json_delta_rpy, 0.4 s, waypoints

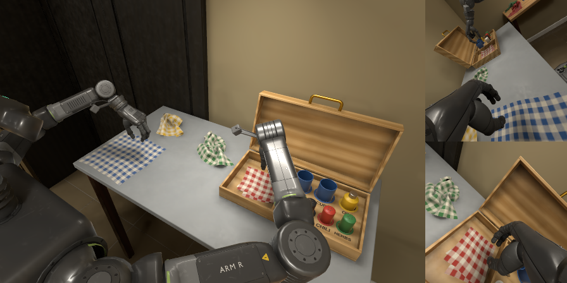R 619 -257 144, -1 0 -100, 99 15 -1, 30, tips 15 25 124, 24 69 125, 6 70 126, -10 40 66, -22 39 59. L 506 261 123, 0 0 -100, -26 96 0, 34, tips 15 -23 124, 23 -71 125, 6 -72 125, -10 -40 66, -21 -39 59. Base. Camera 0 -440 724, 66 43 -62, 54 -84 -1

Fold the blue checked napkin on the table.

{"right": {"position": {"x": -11.0, "y": -1.8, "z": 9.1}, "rotation": {"roll": 0.0, "pitch": -0.5, "yaw": 1.5}, "thumb": {"thumb_x": 0.0, "thumb_y": -0.8, "thumb_z": 0.2}, "index": {"index_x": 0.1, "index_y": -0.3, "index_z": 0.0}, "middle": {"middle_x": -0.1, "middle_y": -0.1, "middle_z": 0.1}, "ring": {"ring_x": 0.0, "ring_y": 0.0, "ring_z": 0.1}, "little": {"little_x": 0.2, "little_y": 0.0, "little_z": 0.0}}, "left": {"position": {"x": -0.1, "y": 0.0, "z": -0.3}, "thumb": {"thumb_x": 0.1, "thumb_y": 0.1, "thumb_z": 0.0}, "index": {"index_x": 0.1, "index_y": 0.5, "index_z": 0.1}, "ring": {"ring_x": -0.1, "ring_y": 0.0, "ring_z": -0.2}, "little": {"little_x": -0.4, "little_y": -0.2, "little_z": -0.5}}, "base": {"forward": 0.1, "left": 0.0, "turn_left": 0.0}}
